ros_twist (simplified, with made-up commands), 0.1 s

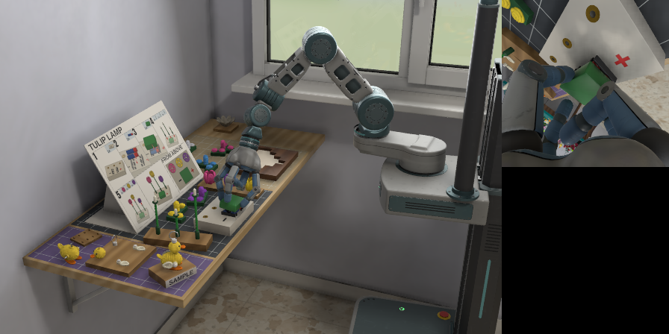R 593 254 76, 15 55 -82, -99 14 -8, 49, tips 0 -33 158, -24 0 99, 0 35 159, -41 0 158. Base. Camera 56 1842 967, 26 -87 -42, -96 -28 -2

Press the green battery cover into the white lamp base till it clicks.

twist: {linear: {x: 0.000, y: 0.000, z: 0.000}, angular: {x: 0.00, y: 0.00, z: 0.00}}
gripper: {position: 0.035}
thumb: {thumb_x: 0.000, thumb_y: 0.000, thumb_z: 0.000}
index: {index_x: 0.000, index_y: 0.000, index_z: 0.000}
middle: {middle_x: 0.000, middle_y: 0.000, middle_z: 0.000}
ring: {ring_x: 0.000, ring_y: 0.000, ring_z: 0.000}
cmd_vel: {linear: {x: 0.000, y: 0.000}, angular: {z: 0.00}}
